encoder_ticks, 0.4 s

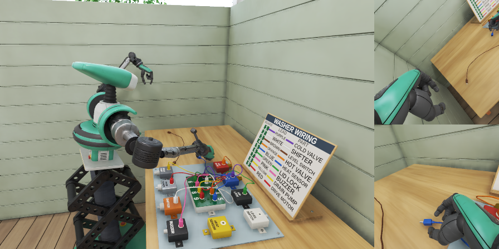R joints 107 93 -115 117 116 -24 17, 480 -261 38, 2 70 -71, 100 -3 0, 16, tips 15 26 124, 15 69 125, 7 44 74, -10 40 66, -21 39 60. L joints 135 78 -76 91 109 -101 -8, 423 386 380, 0 -1 -100, -85 52 0, 16, tips 15 -25 124, 16 -68 125, 7 -43 74, -10 -40 65, -21 -39 60. Torso joints 205. Base. Camera -155 -1183 594, 48 82 -32, 86 -51 0
3265,3102,741,3376,3366,1778,2246,16,15,26,124,15,69,125,7,44,74,-10,40,66,-21,39,60,3583,2932,1185,3085,3293,896,1959,16,15,-25,124,16,-68,125,7,-43,74,-10,-40,65,-21,-39,60,205,0,0,2048

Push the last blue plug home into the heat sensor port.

3243,3008,740,3279,3602,1715,1964,15,15,26,124,15,68,125,7,44,74,-10,40,66,-21,40,60,3583,2932,1185,3085,3293,896,1959,15,16,-26,124,15,-69,125,6,-43,74,-10,-40,65,-21,-39,60,205,0,0,2048
